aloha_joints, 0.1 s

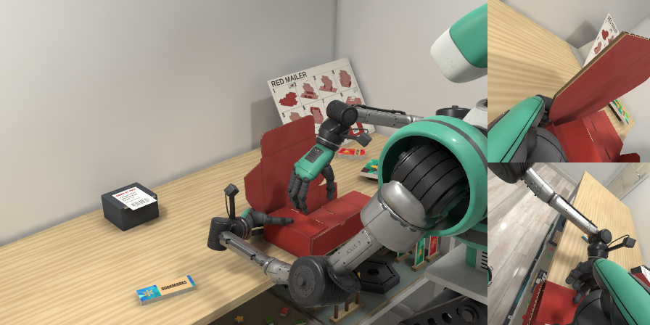R joints 65 21 -66 102 69 -78 -8, 413 68 971, -1 -14 -99, 19 97 -14, 62, tips 15 8 124, 21 85 125, 4 85 126, -12 86 121, -28 88 109. L joints 31 19 -15 63 95 -73 7, 524 83 883, -41 -89 -21, -90 35 25, 82, tips 21 3 124, 21 -93 125, 4 -95 125, -12 -94 121, -27 -89 109. Torso joints 299. Base. Camera -409 977 1644, 70 -58 -42, -65 -76 -3
[0.534, 0.327, -0.257, 1.099, 1.658, -1.266, 0.114, 0.86, 0.021, 0.003, 0.124, 0.021, -0.093, 0.125, 0.004, -0.095, 0.125, -0.012, -0.094, 0.121, -0.027, -0.089, 0.109, 1.143, 0.374, -1.150, 1.781, 1.204, -1.355, -0.136, 0.64, 0.015, 0.008, 0.124, 0.021, 0.085, 0.125, 0.004, 0.085, 0.126, -0.012, 0.086, 0.121, -0.028, 0.088, 0.109, 0.299, 0.000, 0.000, 0.000]

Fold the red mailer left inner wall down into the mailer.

[0.533, 0.326, -0.256, 1.094, 1.657, -1.264, 0.106, 0.70, 0.015, 0.000, 0.125, 0.021, -0.092, 0.126, 0.004, -0.093, 0.125, -0.012, -0.094, 0.121, -0.027, -0.089, 0.109, 1.119, 0.317, -1.210, 1.682, 1.174, -1.277, -0.338, 0.65, 0.015, 0.008, 0.124, 0.021, 0.085, 0.125, 0.004, 0.086, 0.126, -0.012, 0.087, 0.121, -0.028, 0.088, 0.109, 0.299, 0.000, 0.000, 0.000]
